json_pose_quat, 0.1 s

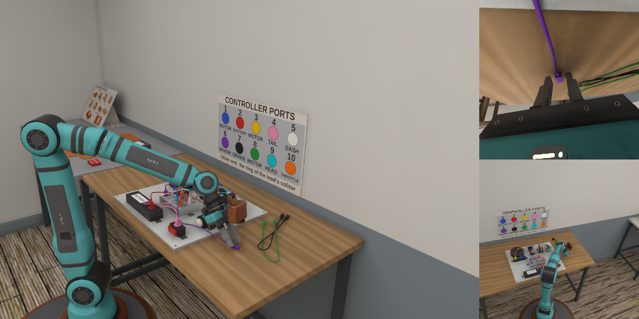R 380 -447 23, 6 -56 -83, 99 11 0, 27. Base. Camera -463 -1189 725, 72 61 -33, 66 -75 3
{"arm": {"position": [0.380, -0.447, 0.023], "rotation": [0.217, 0.639, 0.711, -0.197], "gripper": 0.027}, "base": [0.000, 0.000, 0.000]}

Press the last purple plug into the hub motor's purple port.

{"arm": {"position": [0.380, -0.452, 0.017], "rotation": [0.216, 0.642, 0.708, -0.198]}}
